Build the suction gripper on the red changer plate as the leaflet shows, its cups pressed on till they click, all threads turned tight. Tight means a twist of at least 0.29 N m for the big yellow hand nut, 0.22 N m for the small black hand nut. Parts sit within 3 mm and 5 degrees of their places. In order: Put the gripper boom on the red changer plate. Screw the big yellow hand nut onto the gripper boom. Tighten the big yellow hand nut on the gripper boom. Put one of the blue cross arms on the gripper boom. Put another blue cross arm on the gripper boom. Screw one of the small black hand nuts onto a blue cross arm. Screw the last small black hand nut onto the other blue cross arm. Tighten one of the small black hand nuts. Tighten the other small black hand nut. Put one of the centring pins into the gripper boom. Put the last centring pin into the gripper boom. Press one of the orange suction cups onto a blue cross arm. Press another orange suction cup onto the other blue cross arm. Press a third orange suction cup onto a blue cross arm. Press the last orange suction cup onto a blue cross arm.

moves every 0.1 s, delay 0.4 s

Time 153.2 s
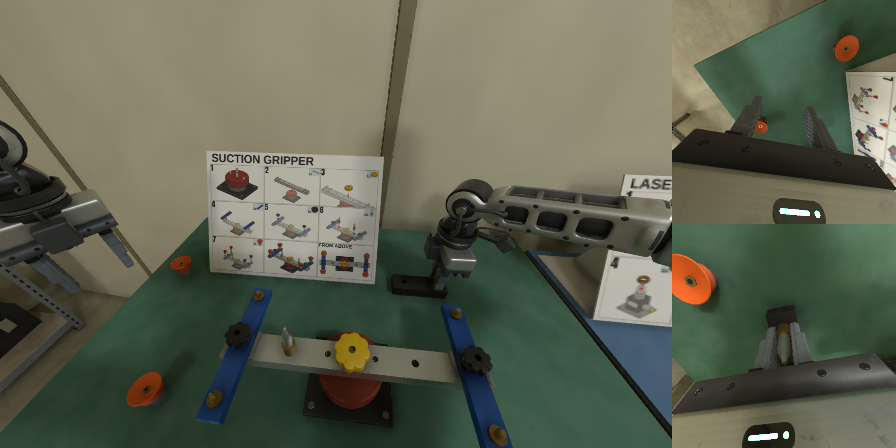C538 R557605330500600500493500400019e605535279 L404573308500600500564500576057e371532245 E505538

R465470477
R464476471
R466479467e490484506
R469481463
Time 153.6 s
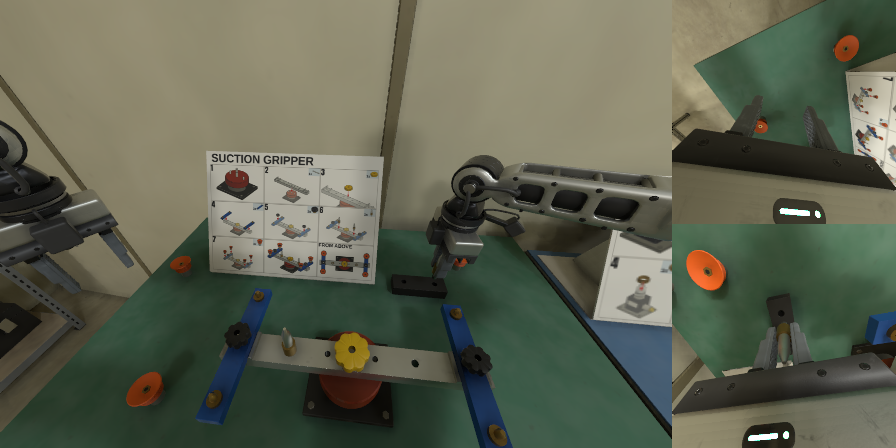C538 R554592328499600501493501400019e606529278 L404573308500600500564500576057e371532245 E505538

R473484459
R480487454
R486491451
R492497449
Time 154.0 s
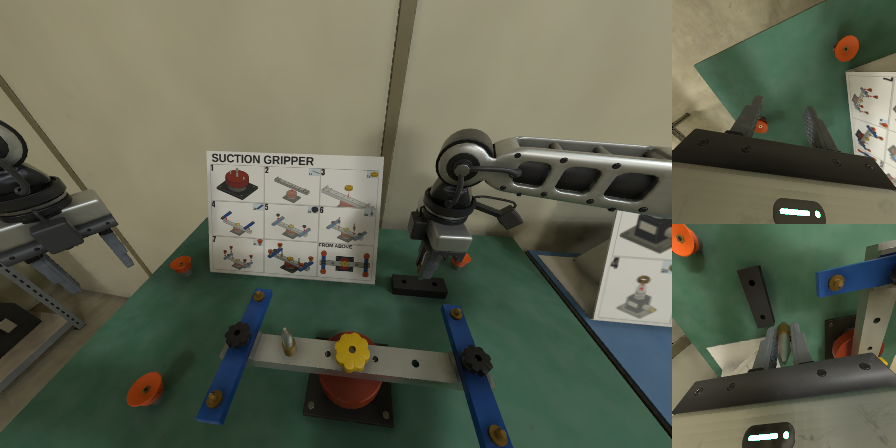C538 R539581317500600501493501400019e602523281 L404573308500600500564500576057e371532245 E505538

R497503451
R500508466
R500510482e500499499
R500508493e499500500
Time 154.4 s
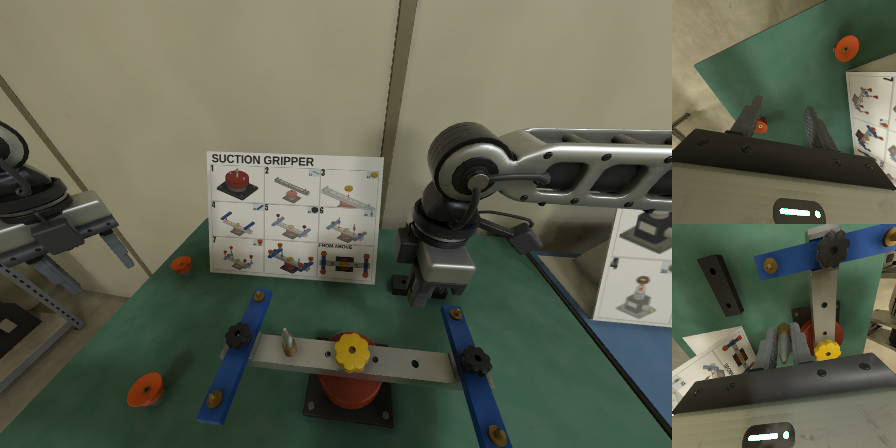C538 R530576298500600501493501400019e601519281 L404573308500600500564500576057e371532245 E505538

hold
R500501500
hold
hold
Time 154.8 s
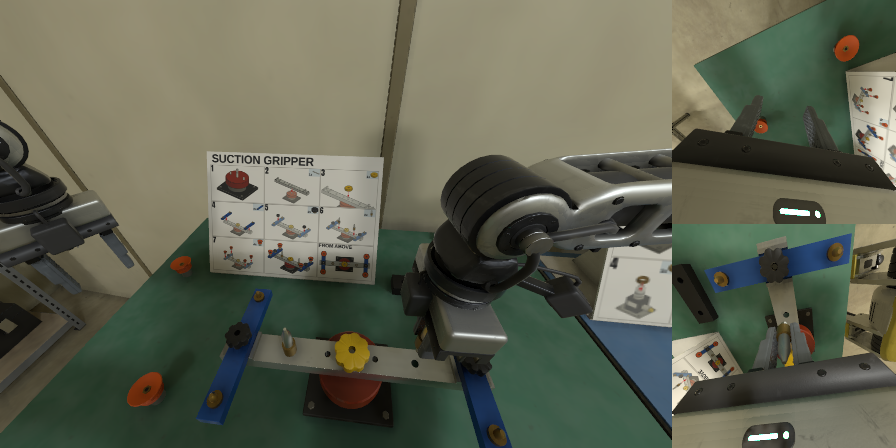C538 R529578283499600501493501400019e601519281 L404573308500600500564500576057e371532245 E505538

hold
hold
R501509501500500499500
R501517501
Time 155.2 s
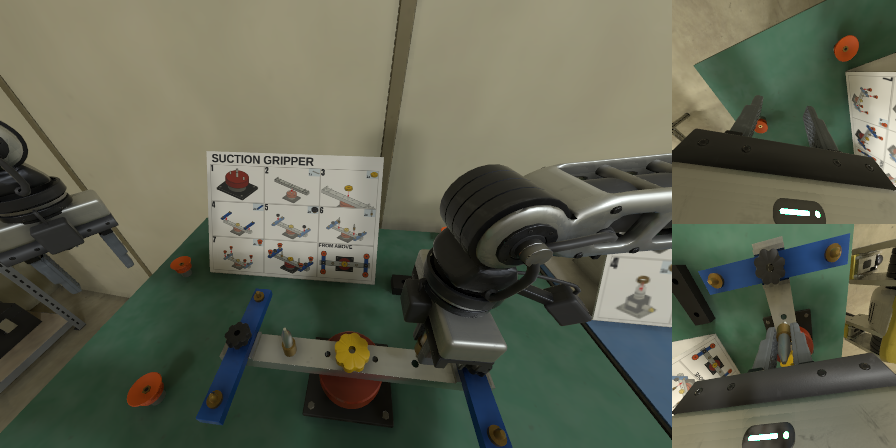C538 R529579282499600500493500400019e601519281 L404573308500600500564500576057e371532245 E505538

R500518500
R500515499
R500513499
R500512500
R500510500
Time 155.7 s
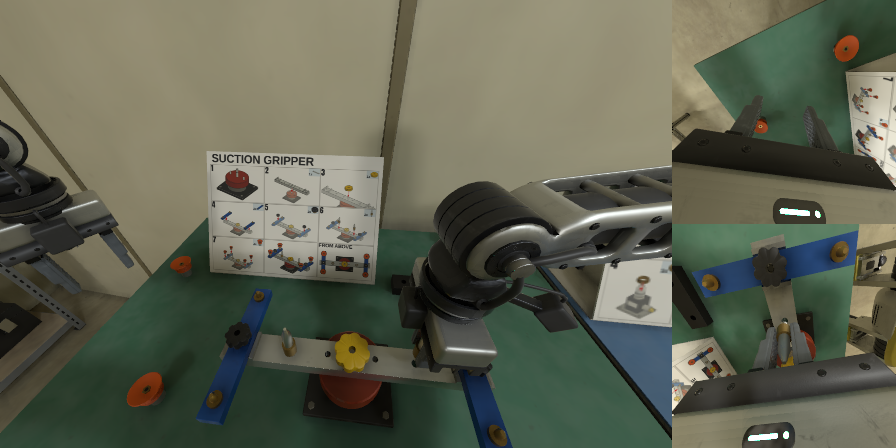C538 R529584283500600500493500400019e601521281 L404573308500600500564500576057e371532245 E505538

R500508500
hold
hold
R500502500
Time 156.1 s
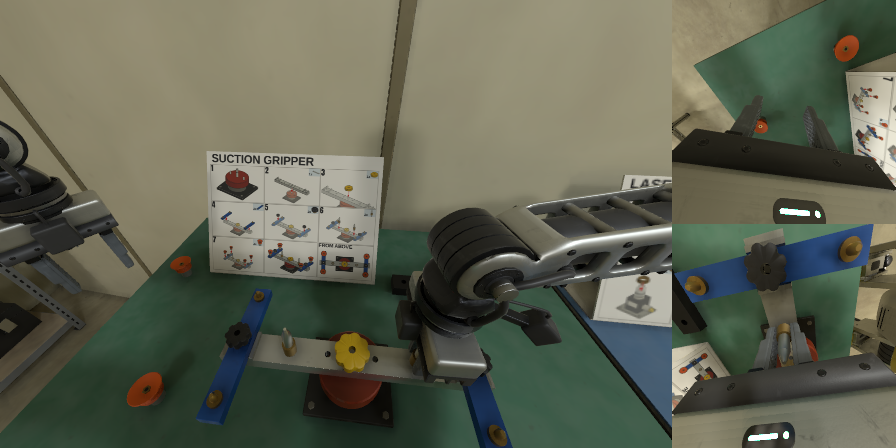C538 R529589282500600500493500400019e601525282 L404573308500600500564500576057e371532245 E505538

hold
R500502500499500500525
hold
hold
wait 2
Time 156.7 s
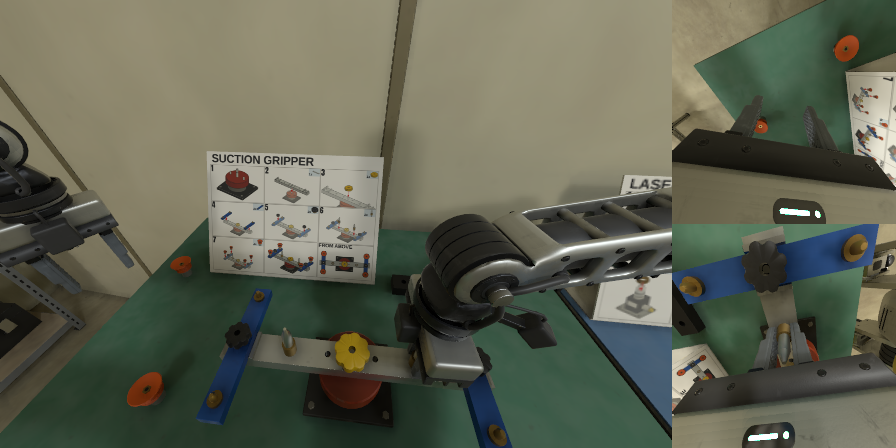C538 R529590283500600500493500400019e601526283 L404573308500600500564500576057e371532245 E505538

hold
R500489500 L500502511500497500511
R500476500 L500506523500494500500
R500462501 L500513536500490500500
R503454501 L500520544500487500500e511486535
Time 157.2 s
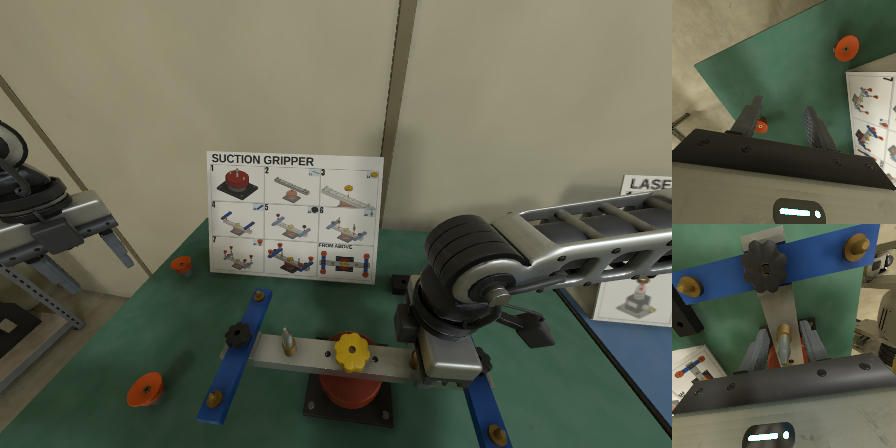C538 R529591282500600500493500400044e601526283 L404573308500600500564500576057e371532245 E505538

R517457502500496500500 L500526547500486500500e514485538
R534468503500492500500 L499529546501485500500
R546479503500489500500e538500459 L500533542501485501500
R551487503500489500500 L500536537501486501500
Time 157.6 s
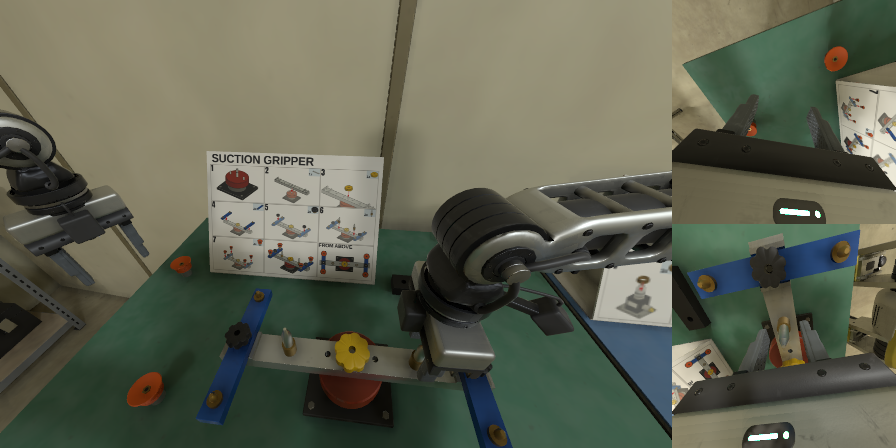C538 R529582283500600500493500400044e601521281 L404576317500600500558500582068e373529252 E505538

R553492504500489499500 L500530525501490500500
R554495504499489499500 L500520512501494500500
R554497504499489499500 L500510504501497500500
R554498505500490500500 L500505501501498500500
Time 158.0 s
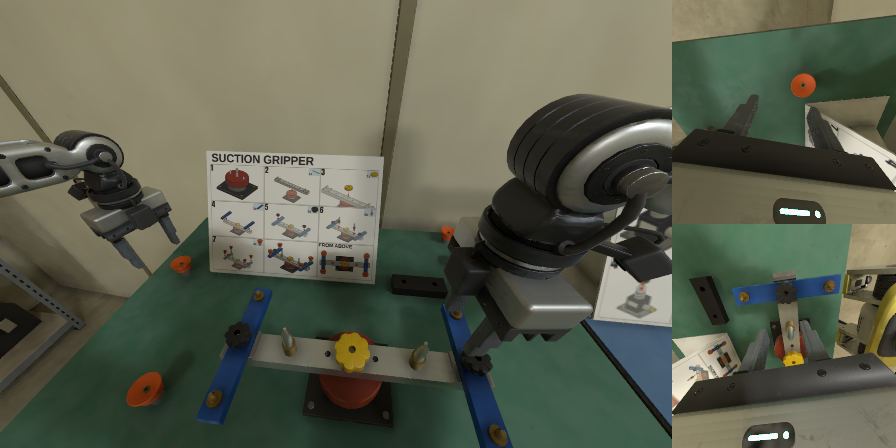C538 R542567284500600500503500400044e612517269 L404588336500600499539501592068e379525269 E505538

R553500505500490500500 L499502501
R553502505500489499500
R554504505500489499500 L500501500
R554507505500489499500
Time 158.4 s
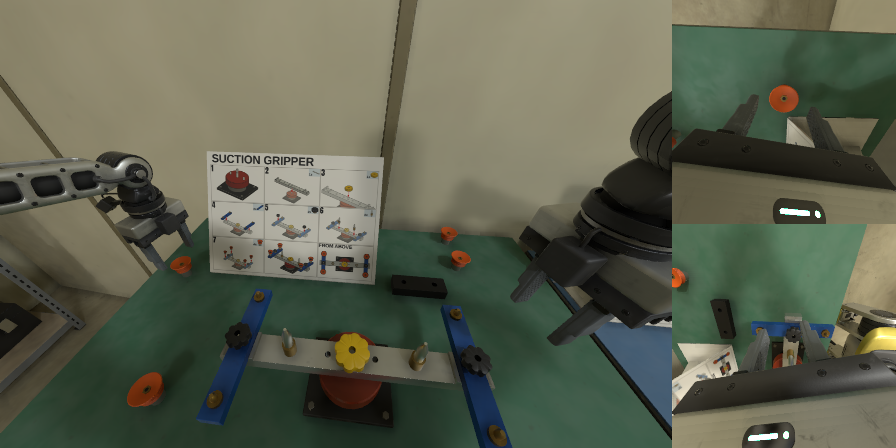C538 R564564285500600500519500402044e625523249 L404598343500600500529500596068e383527276 E505538

R553511504500489499500
R549515504500490499500
R536517503500492499500
R521516502500494499500
